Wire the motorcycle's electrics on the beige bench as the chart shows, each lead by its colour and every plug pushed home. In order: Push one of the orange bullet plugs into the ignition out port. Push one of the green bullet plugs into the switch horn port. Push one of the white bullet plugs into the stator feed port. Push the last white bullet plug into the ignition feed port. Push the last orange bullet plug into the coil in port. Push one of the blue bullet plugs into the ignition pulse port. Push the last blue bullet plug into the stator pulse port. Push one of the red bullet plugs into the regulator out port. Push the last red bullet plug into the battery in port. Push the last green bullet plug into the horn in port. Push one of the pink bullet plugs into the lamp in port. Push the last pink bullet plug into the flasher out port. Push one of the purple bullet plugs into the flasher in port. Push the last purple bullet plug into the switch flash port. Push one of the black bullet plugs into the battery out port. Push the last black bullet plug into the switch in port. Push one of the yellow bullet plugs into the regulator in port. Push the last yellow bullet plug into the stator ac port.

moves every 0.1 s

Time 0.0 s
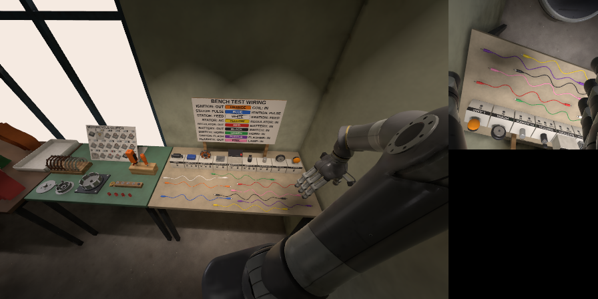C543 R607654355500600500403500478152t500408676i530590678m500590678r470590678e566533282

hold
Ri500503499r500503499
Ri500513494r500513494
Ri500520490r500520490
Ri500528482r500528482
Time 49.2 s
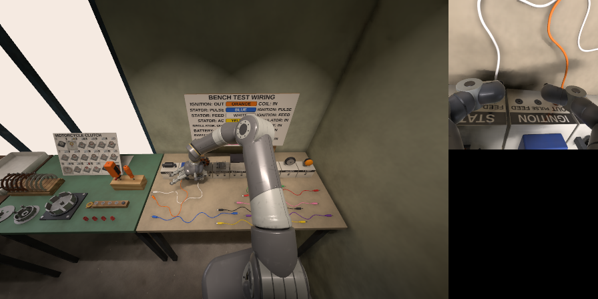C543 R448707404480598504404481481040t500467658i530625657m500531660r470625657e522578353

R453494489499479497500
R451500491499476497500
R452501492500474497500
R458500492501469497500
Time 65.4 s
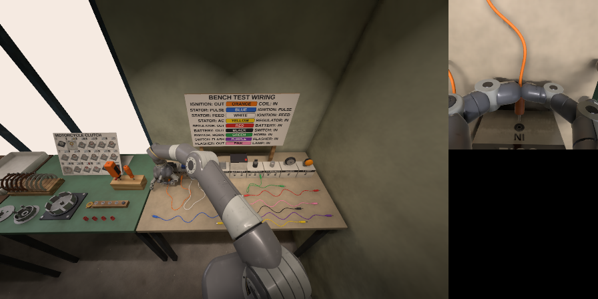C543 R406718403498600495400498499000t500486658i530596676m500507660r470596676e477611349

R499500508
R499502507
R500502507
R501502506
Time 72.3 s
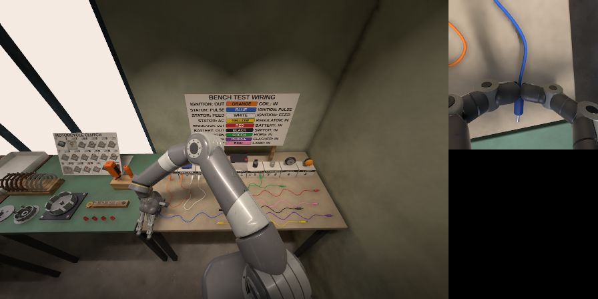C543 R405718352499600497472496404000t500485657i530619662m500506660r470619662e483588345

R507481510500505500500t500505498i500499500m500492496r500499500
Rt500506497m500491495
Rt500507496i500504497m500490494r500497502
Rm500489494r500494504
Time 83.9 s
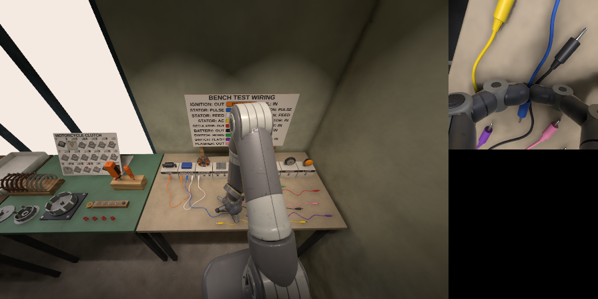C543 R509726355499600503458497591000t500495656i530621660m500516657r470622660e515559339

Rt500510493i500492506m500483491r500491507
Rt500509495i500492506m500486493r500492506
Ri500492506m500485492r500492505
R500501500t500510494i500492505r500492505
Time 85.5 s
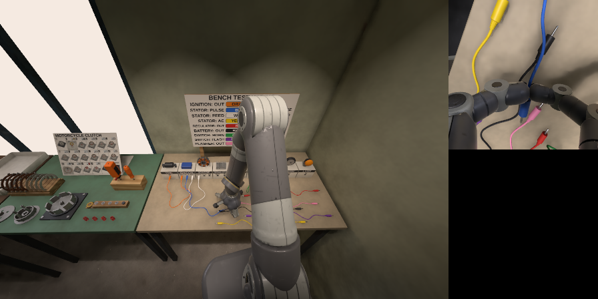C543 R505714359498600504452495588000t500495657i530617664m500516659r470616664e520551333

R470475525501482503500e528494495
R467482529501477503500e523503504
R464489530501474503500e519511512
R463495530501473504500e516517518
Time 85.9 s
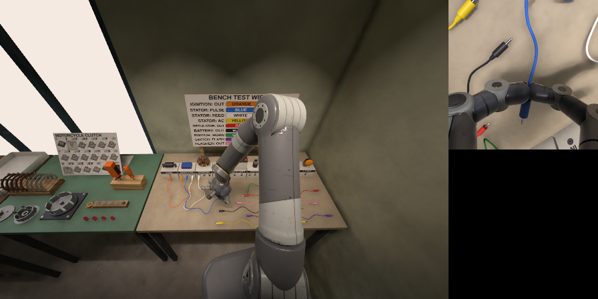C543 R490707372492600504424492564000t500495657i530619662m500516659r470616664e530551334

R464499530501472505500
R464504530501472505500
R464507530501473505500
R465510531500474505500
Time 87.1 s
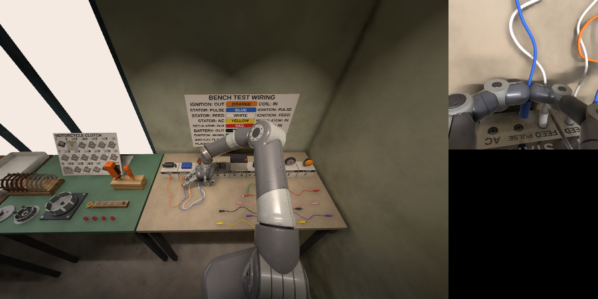C543 R464717402481598494402481499000t500495657i530619662m500516659r470616664e534586357

R504504500502494506500
R508507501503488511500
R508505504502491509500
R503501507
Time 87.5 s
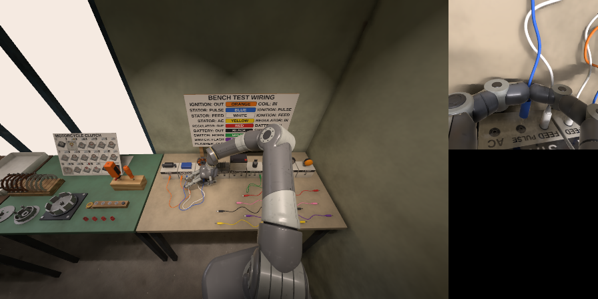C543 R465719403471596494405471487000t500495657i530619662m500516659r470616664e543590357

R499501507
R499502506
R500502506
R500502506501501500500
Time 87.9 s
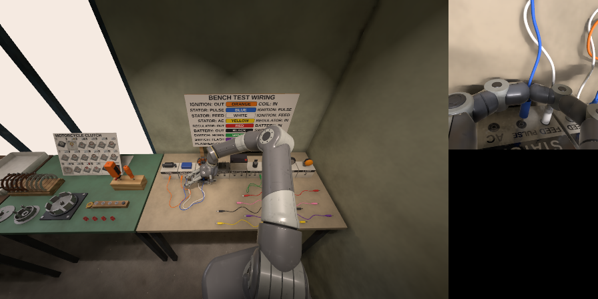C543 R465719406471596495405471487000t500495657i530619662m500516659r470616664e544592358

R501499507504500498500
R502494509507500497500
R501492510508500498500t500503498i500501499m500495498r500499501
R501493511506499498500t500503498m500496499
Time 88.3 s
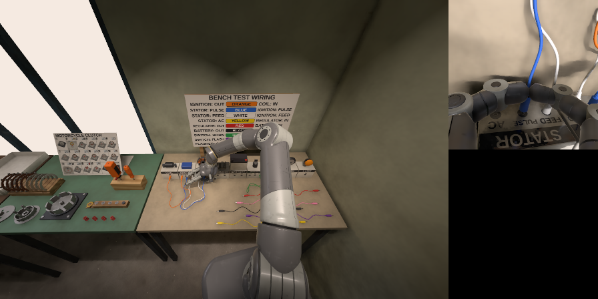C543 R466718409474597503404475484000t500494659i530618663m500516659r470616664e541588357

R501496511504500499500
R500497512
R501497513t500505496i500502498m500495497
R501497512501500500500
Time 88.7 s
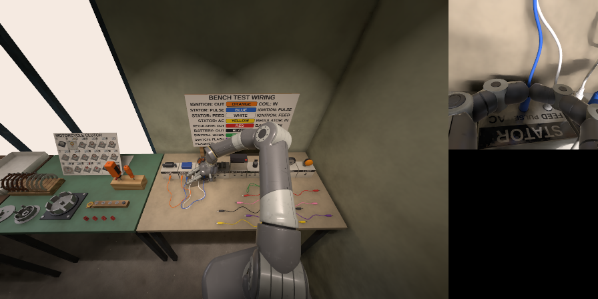C543 R466718411475597504404476484000t500494659i530616664m500516660r470616665e540588357

R501497510t500506496i500502499m500493497r500499501
hold
Rt500506495i500502498m500491496
Rt500507495i500499500m500490495
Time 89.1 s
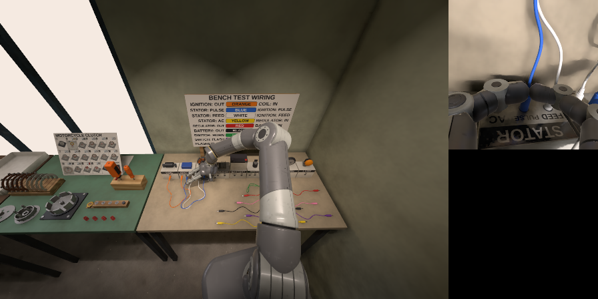C543 R466718411475597504404476484000t500494659i530617663m500517660r470615665e540588358

Rt500505496i500498501m500492496r500500499
R500496506t500502499i500500501m500497499r500501500
R500496502t500499500i500501499m500501500
R500497500t500498500m500502500r500501500
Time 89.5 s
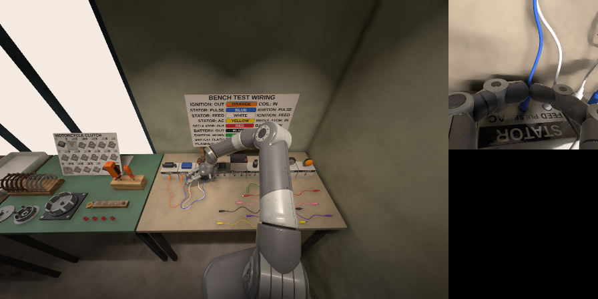C543 R466718410475597505404476484000t500494660i530616664m500517660r470615665e540587357

R501498500t500496499m500504500
R500498499t500495499i500501500m500505500
Rt500479499i500504497m500512500r500504497
Rt500475500i500505496m500519507r500506495
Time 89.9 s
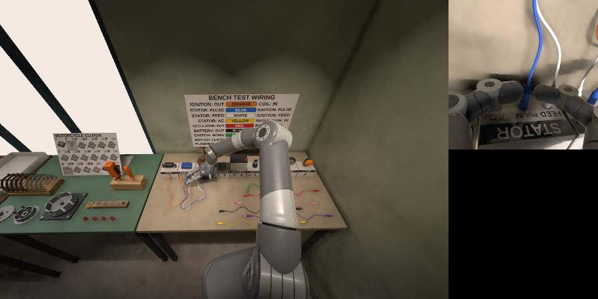C543 R466717410475597505404476484012t500487659i530619662m500522660r470616664e540586356

R500498498t500476500i500504496m500517508
R500491495500499500500i500505496m500509503r500505496
R502484491500497499500m500500496r500505496
R513478485499494498500t500497500i500505496m500496494r500504496e515483490
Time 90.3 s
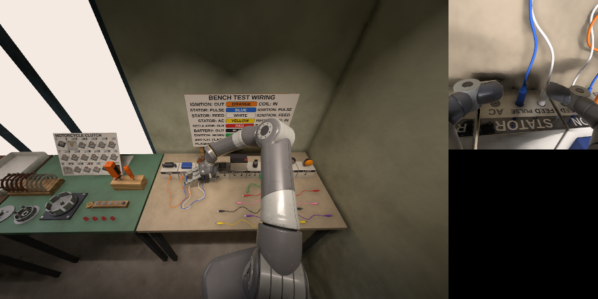C543 R466713408476597505404477482049t500465658i530620661m500537664r470622660e540582355

R526475480499491498500i500504496
R541481481500488497500m500499498r500503497
R550490483499484495500i500502498
R553496485499482494500
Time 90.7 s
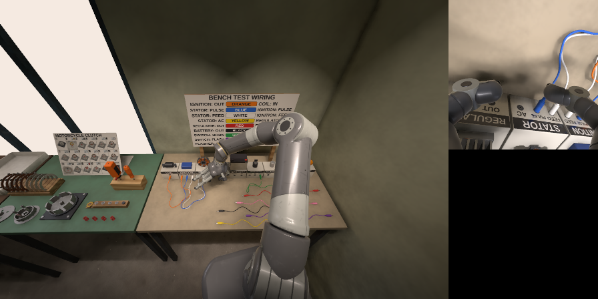C543 R486705399481598500410483461047t500464658i530624657m500534660r470622660e552574348

R553498486499482495500r500505496
R554500485499483495500
R554502484500483494500r500503498
R553504485501482494500
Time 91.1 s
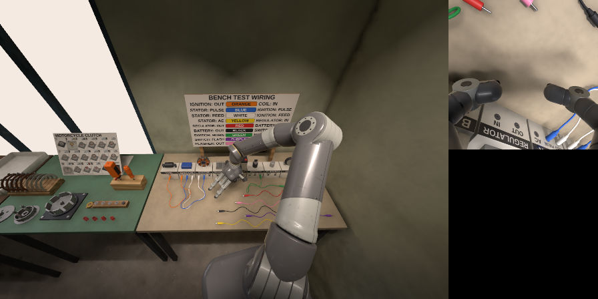C543 R510705392489599497423490437047t500464658i530625657m500534660r470626656e564569341

R552506485501483494500e522495485
R551511485501485495500e521499487
R546516486501487496500
R533521490501491497500
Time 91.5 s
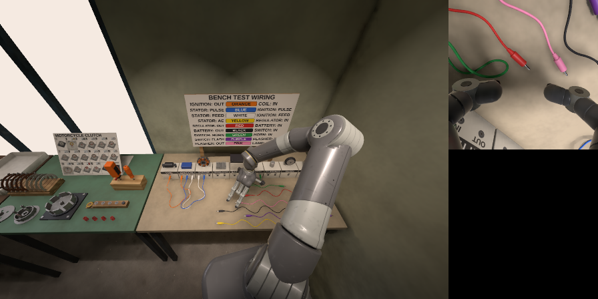C543 R531711385496600497438495421047t500464658i530625657m500534660r470624658e573568335

R521525493500495498500
R513520496
R507512497500499499500
R503505498
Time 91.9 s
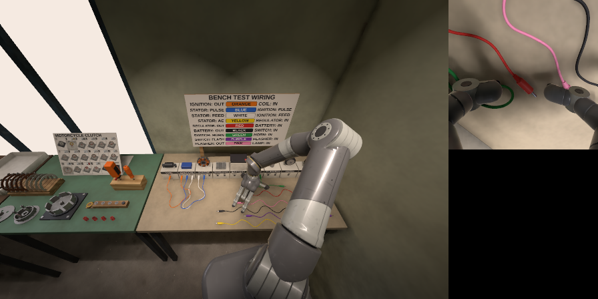C543 R536718383498600497441496419047t500464658i530625657m500534660r470624658e575572336

hold
hold
hold
R501507502t500503500m500496500r500501499
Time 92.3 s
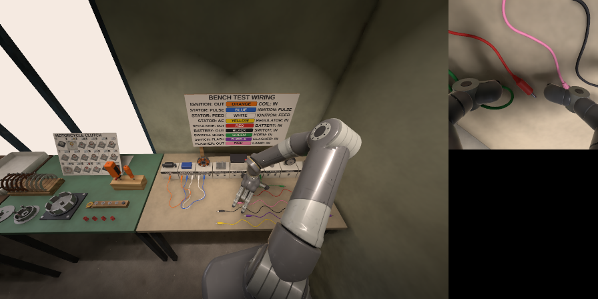C543 R536719384498600497441496419047t500464658i530625657m500534660r470624658e575572337

R502514505t500504500m500495500
R502515505m500495500
R502512503500501500500t500506500m500495500
R501508500t500506500m500495500
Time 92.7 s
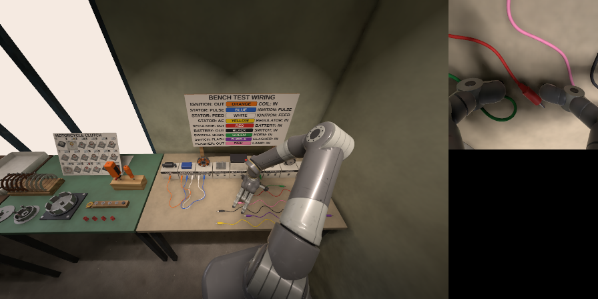C543 R537725385498600497440496420036t500469658i530625657m500528660r470623659e575577340

R500504500m500495500
Rt500504500m500495500
Rt500503500m500495500
Rt500503500m500495500
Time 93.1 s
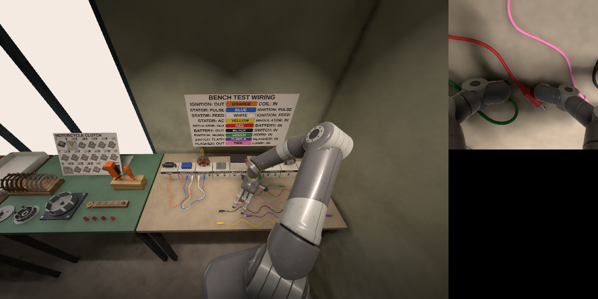C543 R537725385498600497440496420026t500473658i530625657m500522660r470623659e575578340

Rt500503500m500495500
Rt500504500m500495500
Rt500504500m500495500
Rt500504500m500495500
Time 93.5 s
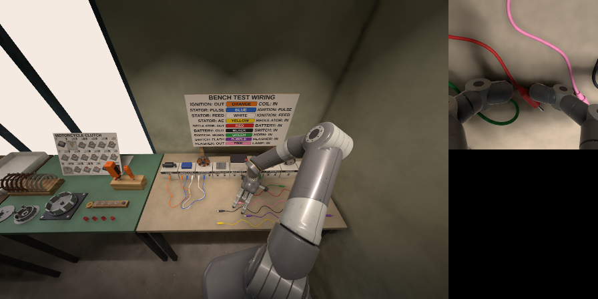C543 R537725385498600497441496420018t500476658i530625657m500517660r470623659e575578340

Rt500504500m500495500
Rt500504500m500495500
Rt500504500m500495500
Rt500505500m500495500
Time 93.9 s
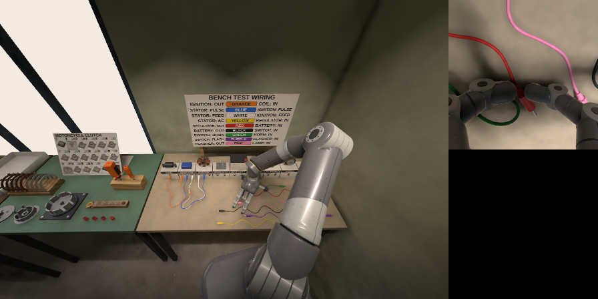C543 R537725385498600497441496420007t500481658i530625657m500511660r470623659e575578340

Rt500505500m500495500
Rt500505500m500495500
Rt500505500m500495500
Rt500503498i500499501m500494497r500501499
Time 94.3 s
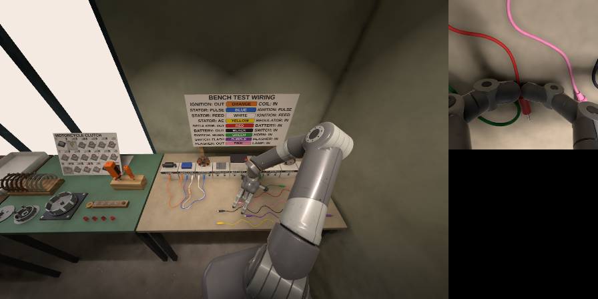C543 R537725385498600497441496420000t500484659i530625657m500508661r470623659e575578340

Rt500504497i500496503m500494496r500499500
Ri500495505m500494496r500499501
Ri500495504r500499501
Ri500496503
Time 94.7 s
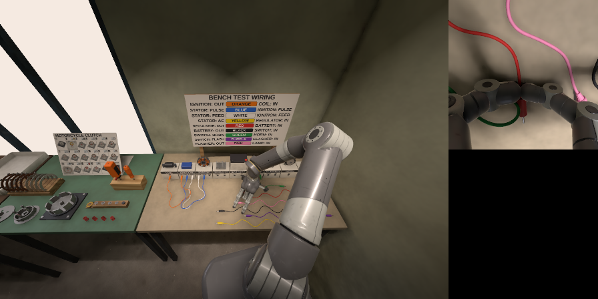C543 R537726385498600497441496420000t500485658i530619661m500506660r470620661e575578340

hold
R500498500
R500495500
R500490500
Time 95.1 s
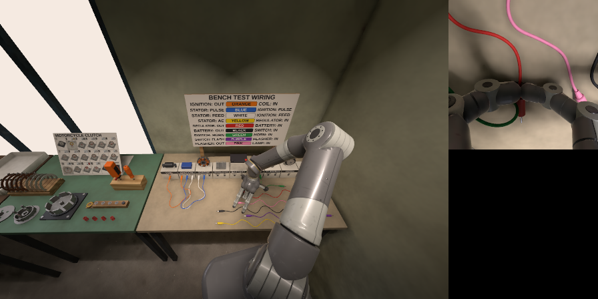C543 R537724385498600497441496420000t500485657i530617663m500506660r470621661e575577340

R499485500t500504499i500498501m500494497r500499501
R494478502500502500500t500504498i500498502m500493496
R486473504499506501500t500505498i500497502m500492496r500498501
R474474504497510502500e495492497
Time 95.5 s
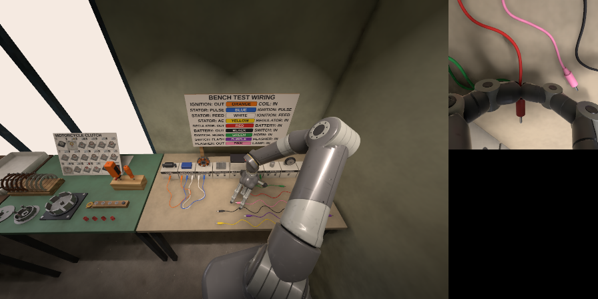C543 R534715386497600497437496422000t500486658i530616664m500506660r470619662e573571336

R463478503496515503500t500506497i500497502m500490494r500499501
R458485502495519504500i500498502r500495504
R457491502495520505500t500507496i500497502m500489493r500494505
R457498504495521505500i500497502m500488493r500497502
